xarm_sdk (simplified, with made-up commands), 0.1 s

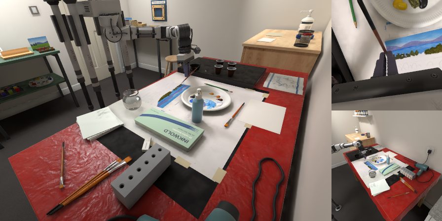R 762 92 68, 15 -1 -99, 8 -100 2, 5. Base. Camera 1239 -641 417, -55 61 -56, 76 64 -4
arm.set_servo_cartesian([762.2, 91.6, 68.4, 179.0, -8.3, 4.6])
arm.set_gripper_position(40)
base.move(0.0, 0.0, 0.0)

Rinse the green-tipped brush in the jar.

arm.set_servo_cartesian([759.9, 91.2, 70.6, 179.0, -8.5, 4.6])
arm.set_gripper_position(0)
base.move(0.2, 0.0, 0.0)
